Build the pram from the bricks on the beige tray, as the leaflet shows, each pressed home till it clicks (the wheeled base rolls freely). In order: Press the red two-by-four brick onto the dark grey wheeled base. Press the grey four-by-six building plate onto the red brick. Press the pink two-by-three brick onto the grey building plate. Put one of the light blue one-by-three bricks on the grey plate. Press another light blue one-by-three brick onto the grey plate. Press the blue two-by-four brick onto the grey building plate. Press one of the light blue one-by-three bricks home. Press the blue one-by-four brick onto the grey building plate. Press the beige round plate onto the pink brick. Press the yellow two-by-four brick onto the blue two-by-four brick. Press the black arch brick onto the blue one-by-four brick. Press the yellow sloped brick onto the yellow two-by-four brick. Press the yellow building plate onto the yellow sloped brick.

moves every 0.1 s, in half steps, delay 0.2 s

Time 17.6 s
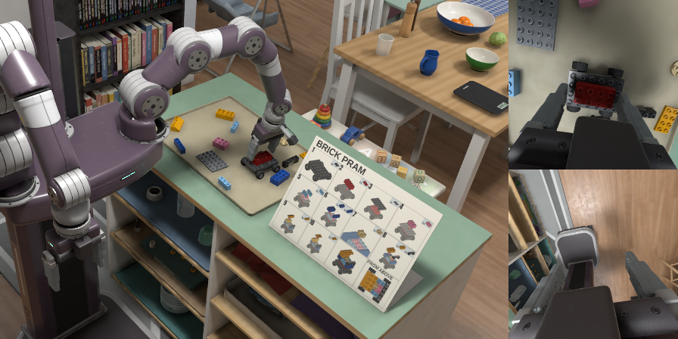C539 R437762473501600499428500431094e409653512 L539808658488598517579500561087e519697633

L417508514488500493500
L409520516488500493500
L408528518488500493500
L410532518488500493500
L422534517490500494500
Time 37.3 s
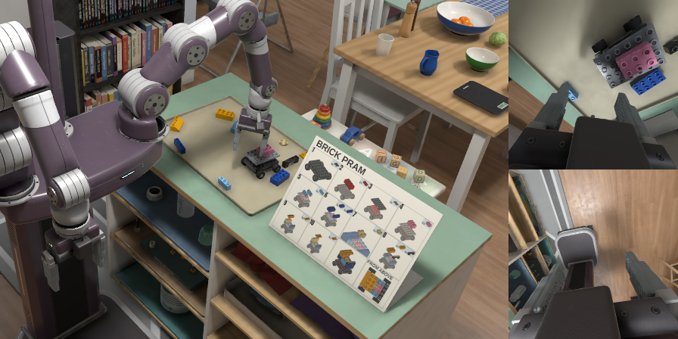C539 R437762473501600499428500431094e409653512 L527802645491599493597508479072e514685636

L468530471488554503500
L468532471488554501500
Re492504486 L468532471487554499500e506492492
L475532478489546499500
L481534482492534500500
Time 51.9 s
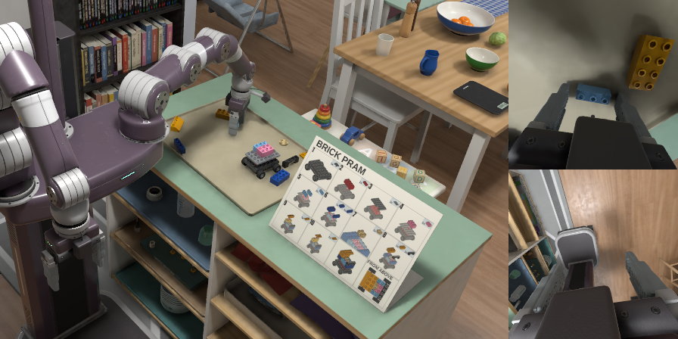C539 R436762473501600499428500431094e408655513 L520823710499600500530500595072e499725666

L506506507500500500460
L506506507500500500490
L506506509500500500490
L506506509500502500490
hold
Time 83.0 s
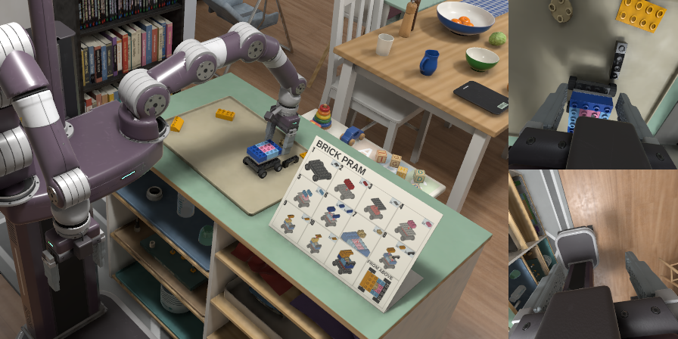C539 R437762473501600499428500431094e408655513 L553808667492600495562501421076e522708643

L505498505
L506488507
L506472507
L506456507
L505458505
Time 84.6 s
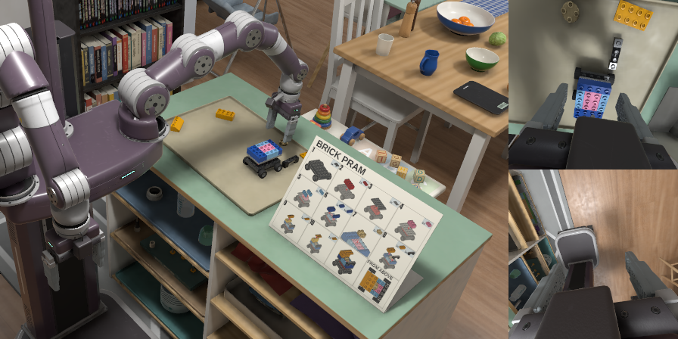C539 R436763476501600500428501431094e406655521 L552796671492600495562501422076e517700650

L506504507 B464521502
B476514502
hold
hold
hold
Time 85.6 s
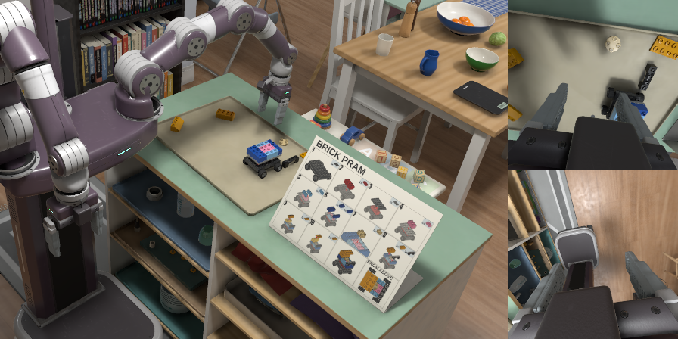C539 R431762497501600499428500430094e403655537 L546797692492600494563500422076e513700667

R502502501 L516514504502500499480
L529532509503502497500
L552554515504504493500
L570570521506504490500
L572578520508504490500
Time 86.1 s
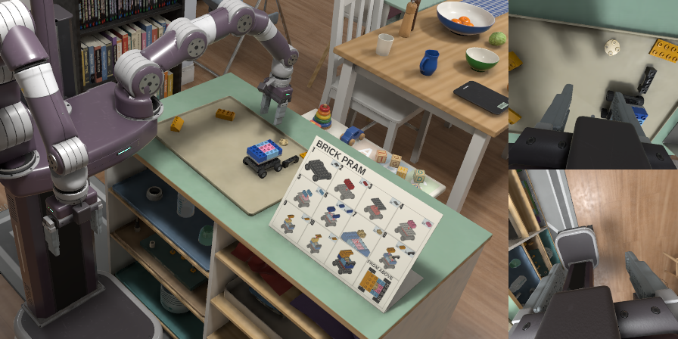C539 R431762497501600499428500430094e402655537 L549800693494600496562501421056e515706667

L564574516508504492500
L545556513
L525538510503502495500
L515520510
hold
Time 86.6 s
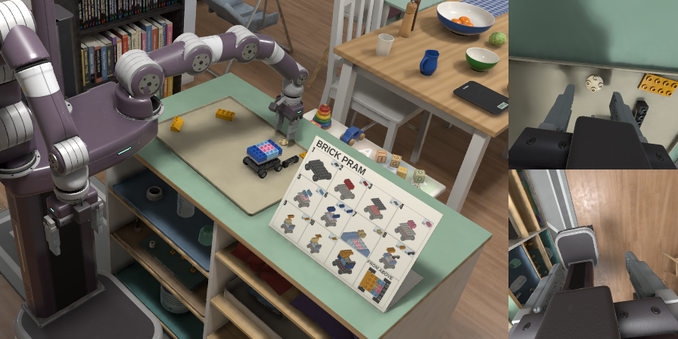C539 R431762497501600499429500430094e402655537 L562816696499600501560501420056e519724666

L510506508
hold
hold
L508512508
L508518508
L508526508498498501500
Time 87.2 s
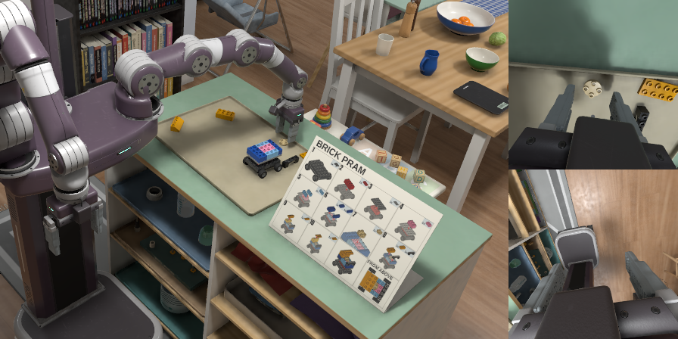C539 R431762497501600499428500430094e402655537 L563817696501600501559501419056e519725666

L510530508
L510528508
L511520510
hold
hold
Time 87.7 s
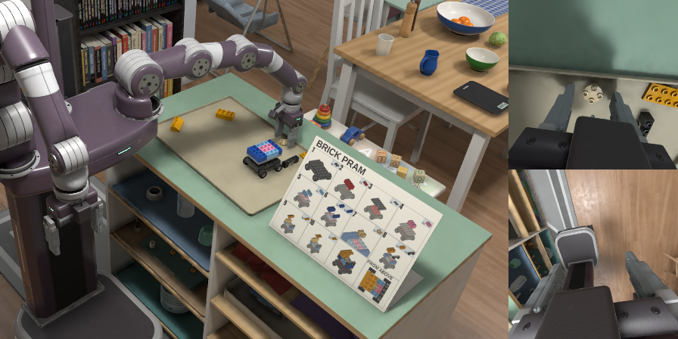C539 R431762497501600499428500430094e402655537 L562822696500600501560500420056e519730666

L510506508
L510508508500500500460
L510508508500500500460
L510506508500500500460
L510506508500500500490
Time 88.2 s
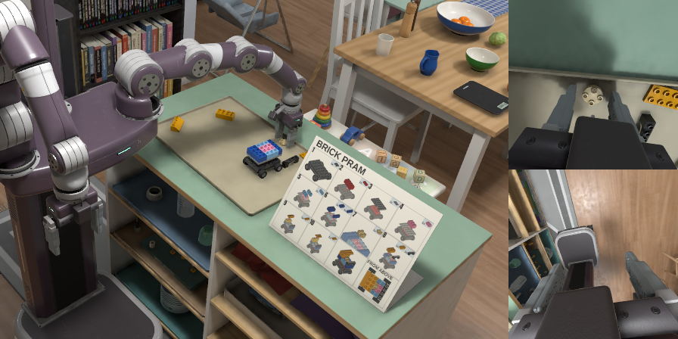C539 R431762497501600499428500430094e402655537 L562823696501600501560500420031e519730666

L510506508498500501490
L510508508498500501490
hold
hold
hold
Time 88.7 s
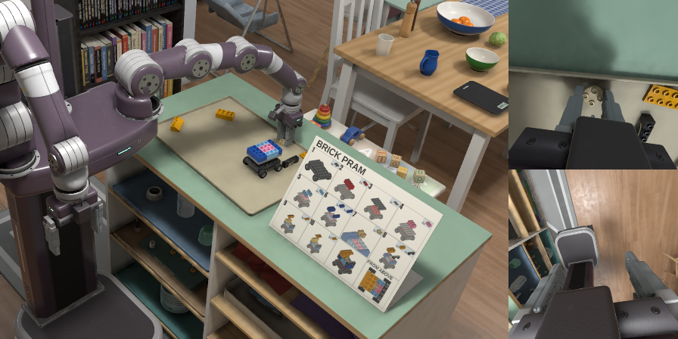C539 R431762497501600499428500430094e402655537 L562823696501600500560500420031e519730666

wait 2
L508494506
L507480502501504502500
L499460488501512502500
L488444470501522502500
L474430449499534502500
L463428433499542502500
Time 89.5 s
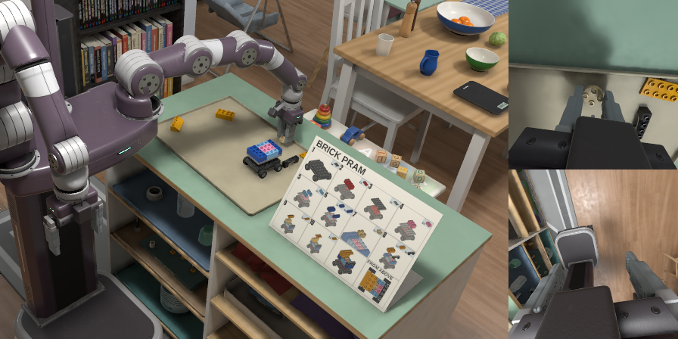C539 R431762497501600499428500430094e402655537 L561816693501600501555501417031e519717664

L459436424499548502500
L456448421499552504500
L454466415499554504500
L456482414499554504500
L463500431499544504500
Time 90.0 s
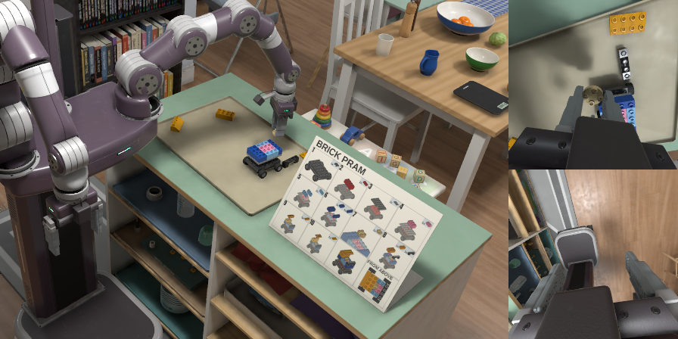C539 R431762497501600499428500430094e402655537 L551799674501600502517502402031e516691653

L475512453499532502500
L488518478
L498518494498506501500
L502512501
hold
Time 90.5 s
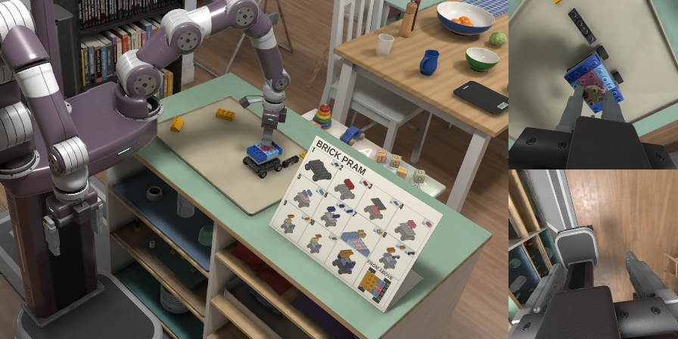C539 R431762497501600499429500430094e402655537 L544800660500600502489502401031e515687648

hold
L502508501
L502512501
L502512501
L503510503
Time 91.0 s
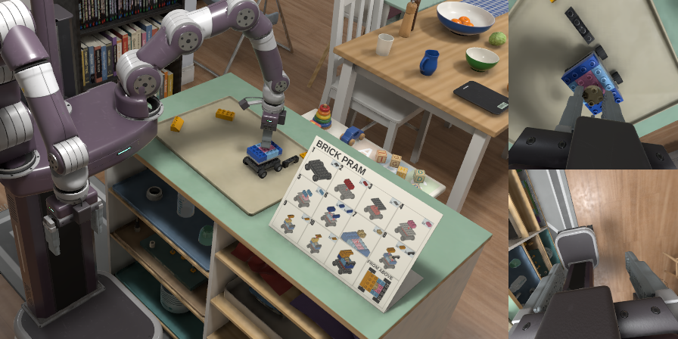C539 R431762497501600499428500430094e402655537 L543801659500600502488502401031e516688648

L503508503
hold
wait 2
L503506505500498500500
L503510505
L503514503
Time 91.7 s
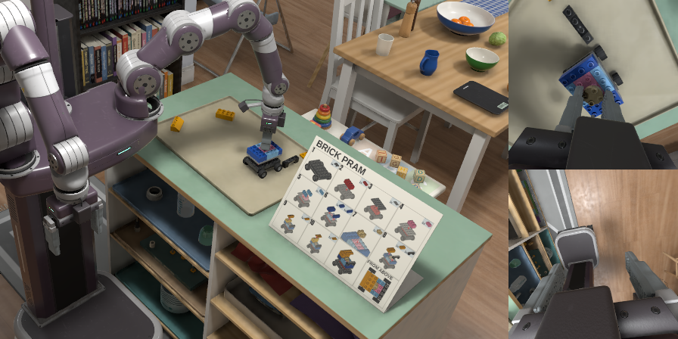C539 R431762497501600499428500430094e402655537 L543802659500600502488502401031e516689648

L503516503
L501520502
L501522502500500500500
L503520503
hold
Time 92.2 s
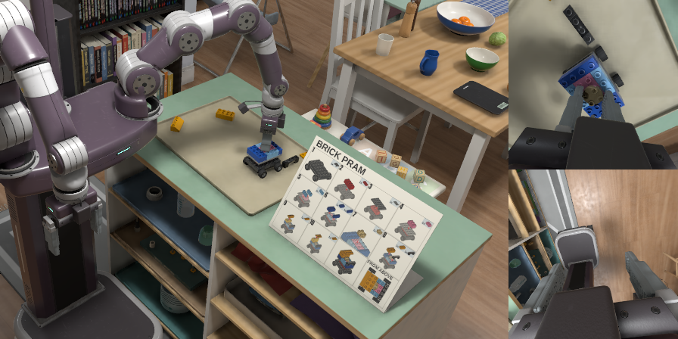C539 R431762497501600499428500430094e402655537 L544804659500600502489502401031e517690648

hold
hold
hold
hold
hold
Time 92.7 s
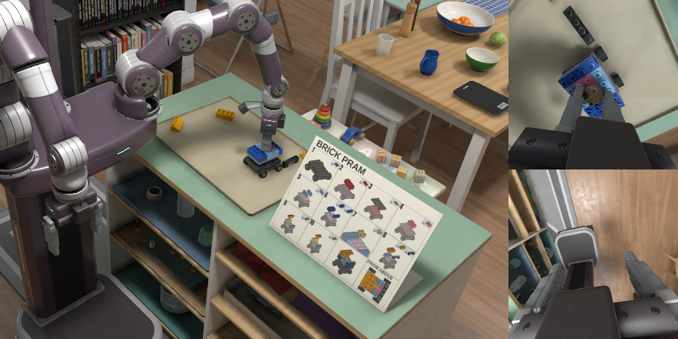C539 R431762497501600499428500430094e403655537 L544804659501600502489502401031e517690648

L501512502
L501504502501500502513
hold
hold
hold
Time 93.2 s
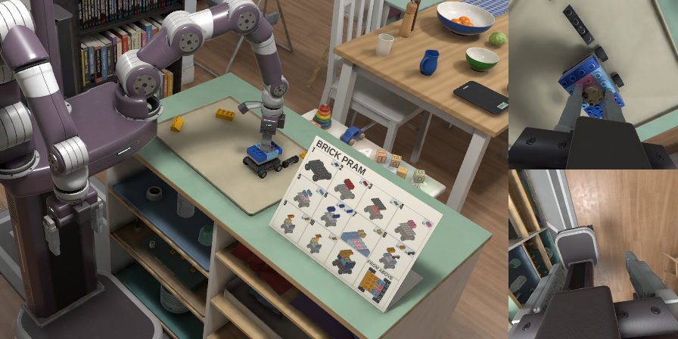C539 R431762497501600499429500430094e402655537 L544804659500600502489502401044e516690648

L503500503
L503492503
L503482505
L499472513500494500500
L493466527500486500540
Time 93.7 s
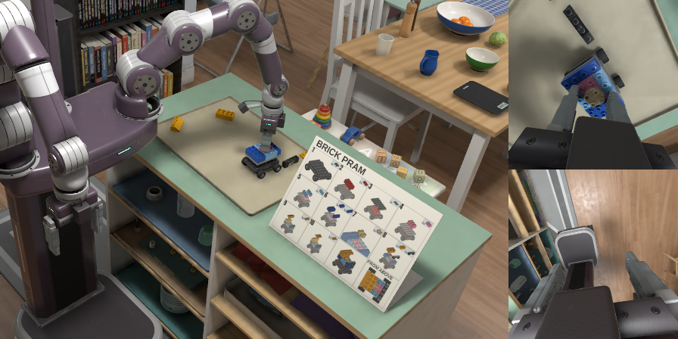C539 R431762497501600499428500430094e402655537 L543802659500600502489502401044e516688648

L480480551498474501540
L472498574498460501532
L464514590500450500500
L460522598500444500500
L458528600500442500500
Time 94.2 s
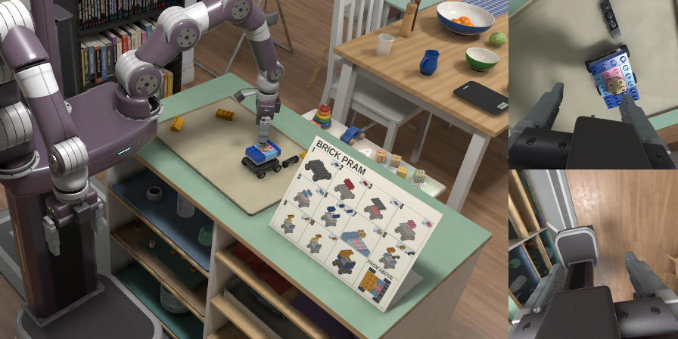C539 R431762497501600499428500430094e402655537 L537797673500600502516501401088e510685656

L459530602500442500500
L459530602502444499500
L459532602502444499500
L459532604502442499500
L459532604500442500500
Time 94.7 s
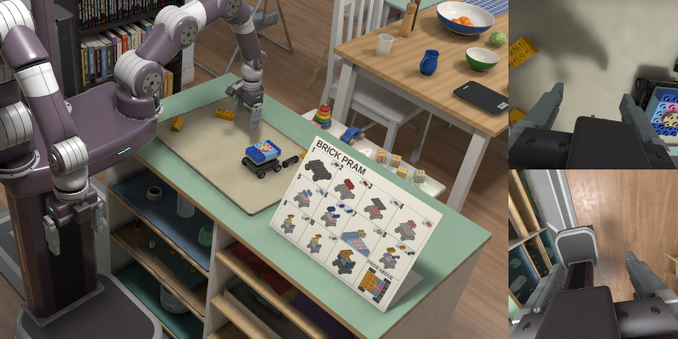C539 R431762497501600499428500430094e402655537 L525804698500600500563500423088e502693673

L459532602500442500500
L461532602502444499500
L466534590502452501500
L474534573502462501500
L486532547500476500500
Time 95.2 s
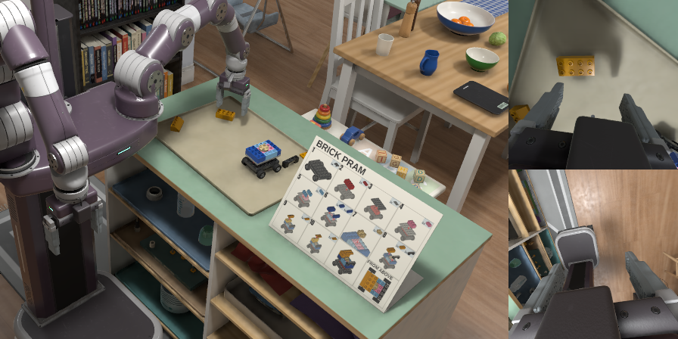C539 R431762497501600499428500430094e402655537 L513811722500600500593500462088e493706686

L497524526502488499500
L503516512
hold
hold
hold
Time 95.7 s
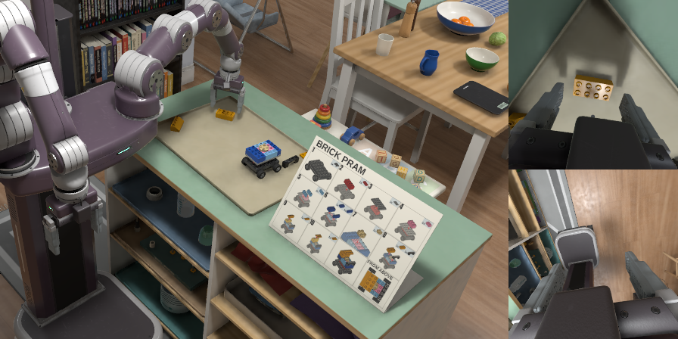C539 R431762497501600499428500430094e402655537 L510815728501600501596500473088e491712689

L504512507
L502520508
L502532508499500502500
L504538507
L506534507
L506522507
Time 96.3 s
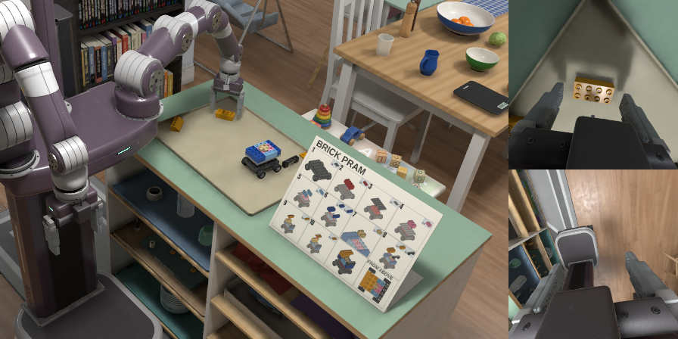C539 R431762497501600499429500430094e402655537 L510819728500600500596501473088e491717690

L504512507
L503508505
hold
L505506505500500500460
L506506507500500500460
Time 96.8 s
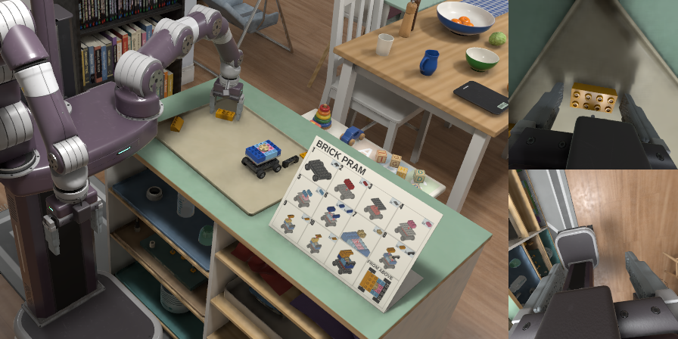C539 R431762497501600499428500430094e402655537 L510823728500600500596501473088e492719690

L504506507500500500460
L504504507500500500490
L503504505500500500490
L505506505500500500490
hold
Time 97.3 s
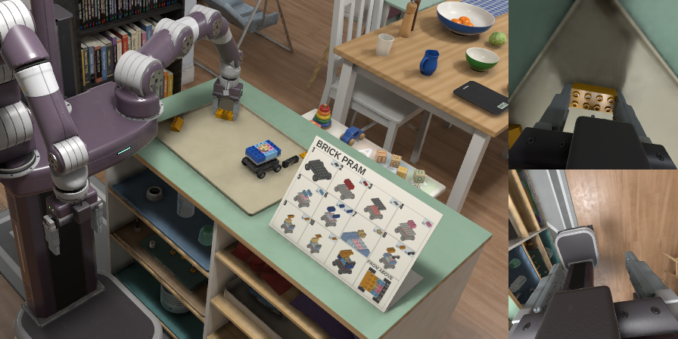C539 R431762497501600499428500430094e402655537 L510823728500600501596500473063e492719690

hold
L504504507
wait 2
L505496505
L506484498500502500500
L513470480500506500500
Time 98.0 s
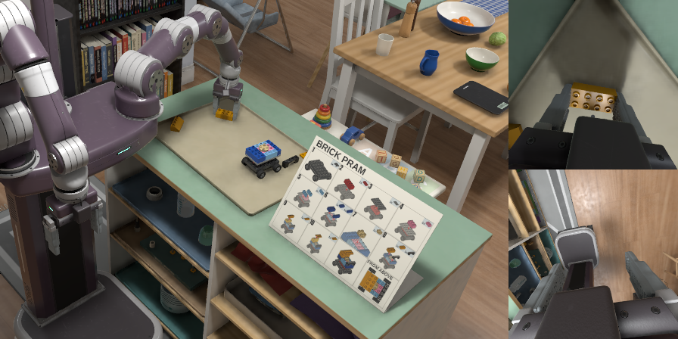C539 R431762497501600499428500430094e402655537 L510822728500600501596500473063e492718690

L520464459498512501500
L528464435498518501500
L534468412498522501500
L538470403499524502500
L540470400497524503500
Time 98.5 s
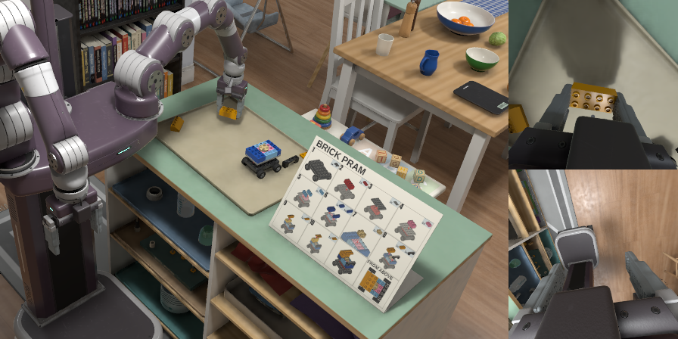C539 R431762497501600499428500430094e402655537 L515813714500600501592500462063e496704683

L538470401496524501500
L538470401498526501500
L540470400498526501500
Re494504485 L540472400496526501500e515426426
L538472401496524501500
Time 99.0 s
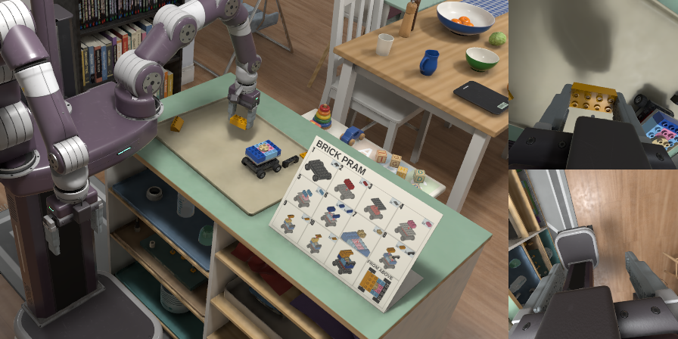C539 R431762497501600499428500430094e402655537 L525804688499600502582502442063e504690667

L538474403498524501500
L538478403498526501500
L537486407496524501500
L530500426496518501500
L522514451498512501500
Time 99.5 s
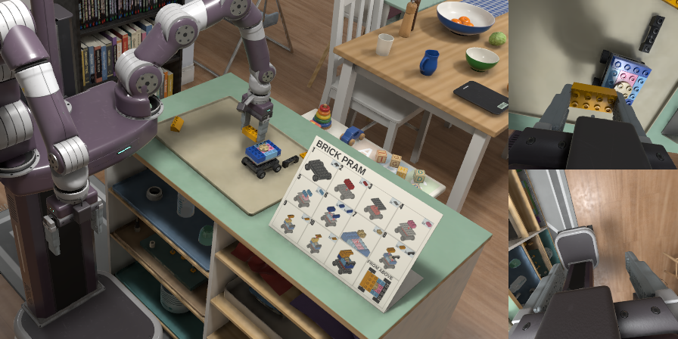C539 R431762497501600499428500430094e402655537 L534797662499600501567502426063e511682650

L512520476498508499500
L507518494
hold
hold
hold
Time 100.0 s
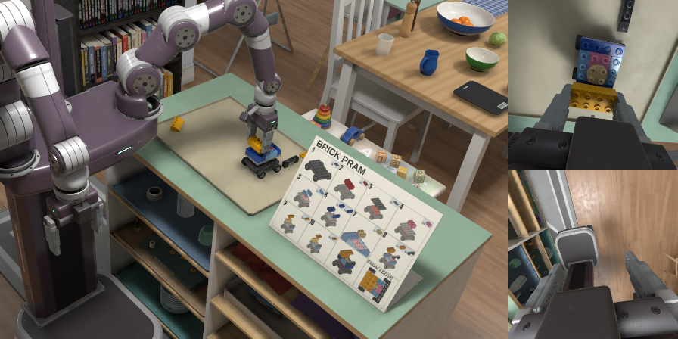C539 R431762497501600499429500430094e402655537 L537800654499600500562501421063e513684646

L503504503
hold
L500506500
L497510497
L499516498500498500500
L502518501
L503514503
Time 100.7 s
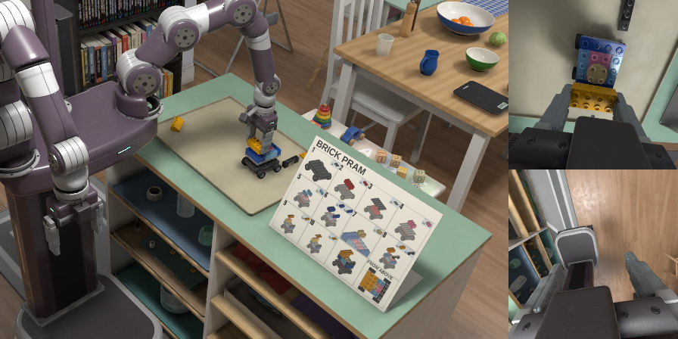C539 R431762497501600499428500430094e402655537 L536801654499600500562501422063e514684646

hold
hold
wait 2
L503504505
L503510505
L503514503
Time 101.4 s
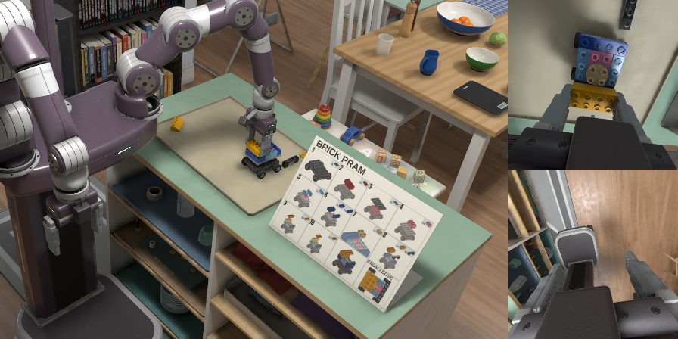C539 R431762497501600499428500430094e402655537 L536803653499600500563501422063e514685646

L503518503
L503524503
L503530503
L501532502
L501528502
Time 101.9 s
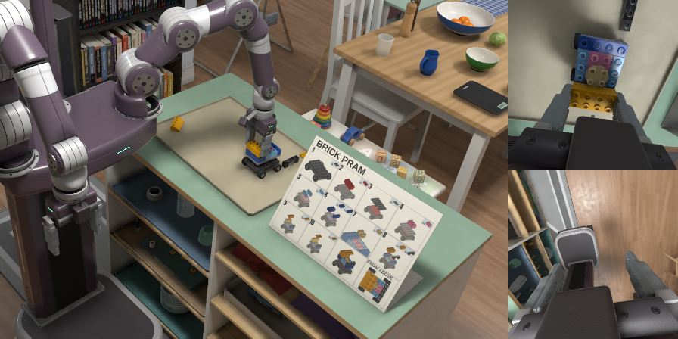C539 R431762497501600499428500430094e402655537 L536804654500600500563500422063e515687646

hold
hold
hold
hold
L498528501
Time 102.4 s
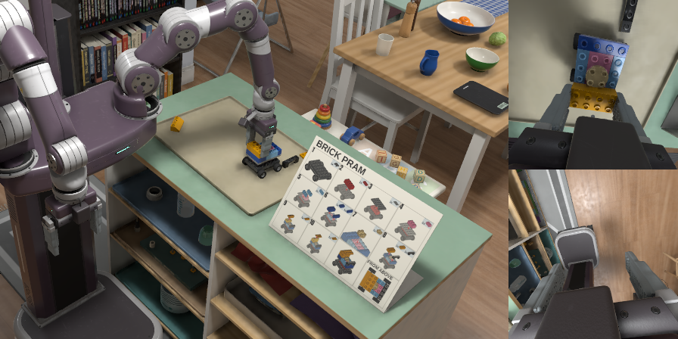C539 R431762497501600499428500430094e403655537 L537804654500600501563500422063e515687647

hold
L498522501
L498510501
L501504502501500502513
hold
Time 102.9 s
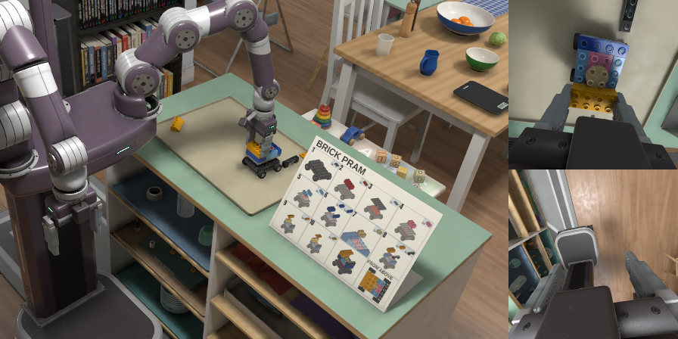C539 R431762497501600499428500430094e402655537 L536804654500600500563500422063e515687646

L501504502
hold
L503496503
L503488503
L508478506
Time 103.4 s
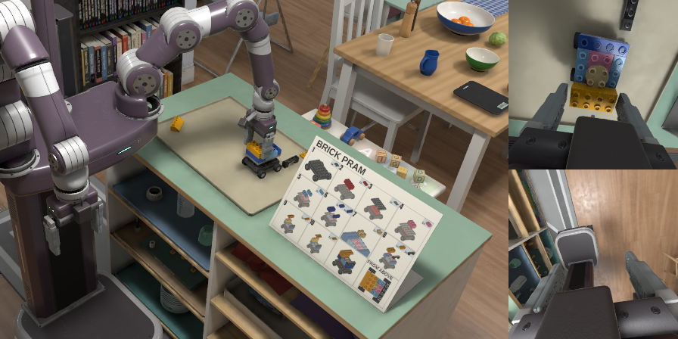C539 R431762497501600499428500430094e402655537 L536804654499600501563501422076e515686646

L515466510
L534468518498498501464
L559482528
L580502537500496500500
L594520541502494499500
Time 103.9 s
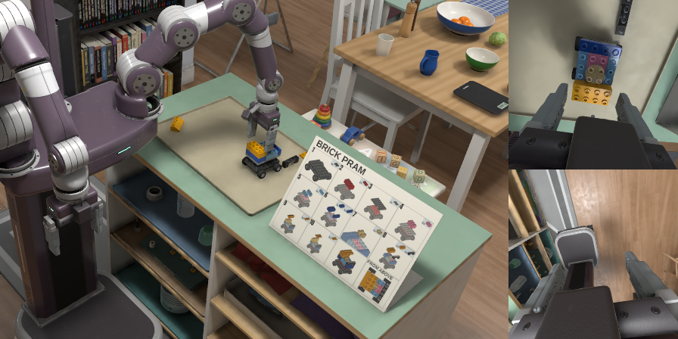C539 R431762497501600499428500430094e402655537 L541796656500600500563500422049e514683646

L591540540
L582558536499496498500
L566570530499496498500
L548576524501496498500
L531566516
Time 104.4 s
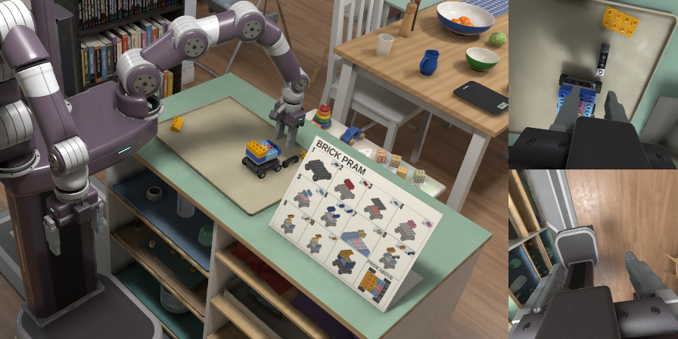C539 R431762497501600499429500430094e402655537 L561804665499600500566501425040e523703650

L517546510
L512526505
L507514504
hold
hold
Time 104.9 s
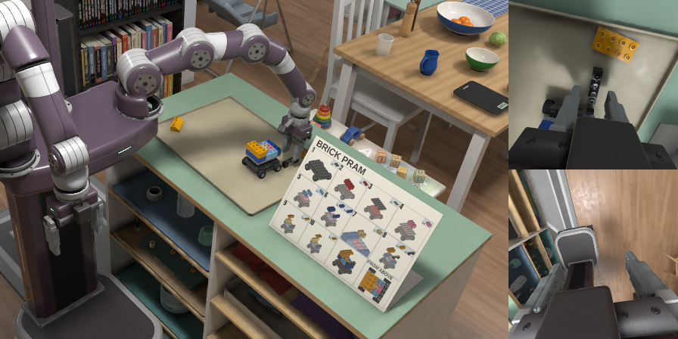C539 R431762497501600499428500430094e402655537 L566815667500600501567501426040e525713651

hold
L508510506
L510518506
L510530506
L508534506
L505530505
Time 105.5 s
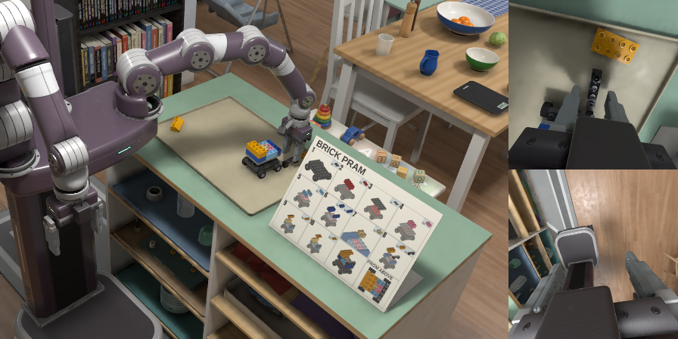C539 R431762497501600499428500430094e402655537 L567817667500600501567501426040e526716651

L507520504
L507512504
hold
L505506505
L505506505500500500461
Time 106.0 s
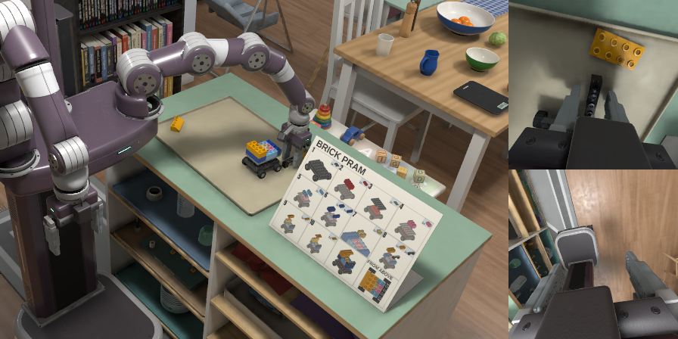C539 R431762497501600499428500430094e402655537 L567822667500600501567501426040e526719651

hold
hold
hold
hold
hold
hold
